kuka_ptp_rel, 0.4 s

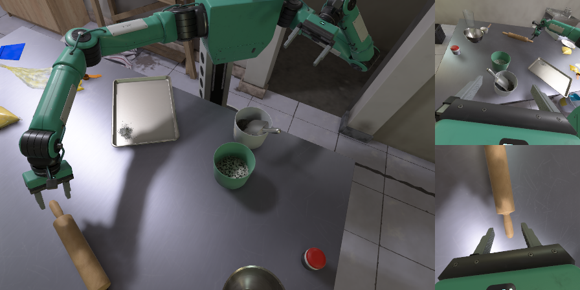R joints 112 72 -122 55 -85 63 -41, 613 -814 1006, 31 -23 -92, 35 -88 33, 60. L joints 76 38 -34 130 -92 82 27, 455 62 1267, 38 -75 -54, -88 -47 4, 110. Torso joints 626. Camera 1037 -502 1786, -50 25 -83, 34 94 8

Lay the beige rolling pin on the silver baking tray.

R: PTP_REL {A1 -9.19, A2 -4.05, A3 1.35, A4 -7.66, A5 5.85, A6 -5.54, A7 -3.30}
R: GRIP(46.0)
L: PTP_REL {A1 0.00, A2 0.02, A3 0.02, A4 0.06, A5 0.01, A6 0.00, A7 0.04}
